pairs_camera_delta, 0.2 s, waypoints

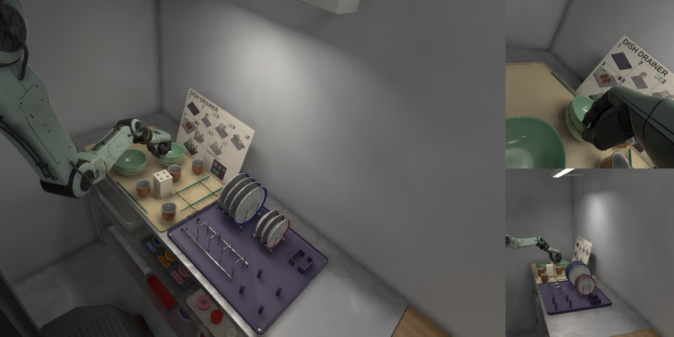R -409 -64 1317, -9 68 72, 54 -58 61, 0, tips 19 48 148, 30 66 150, 8 66 149, -13 50 69. Base. Camera 1729, 16 -76 -63

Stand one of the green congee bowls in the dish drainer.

position x=+11 y=-29 z=-18 rotation rx=-11.3 ry=-5.9 rz=+4.2 grip=+1 thumb thumb_x=+2 thumb_y=+16 thumb_z=-6 index index_x=-1 index_y=-8 index_z=-3 middle middle_x=-1 middle_y=-8 middle_z=-4 ring ring_x=+0 ring_y=+2 ring_z=-1 | base forward=+0 left=+0 turn_left=+0.0
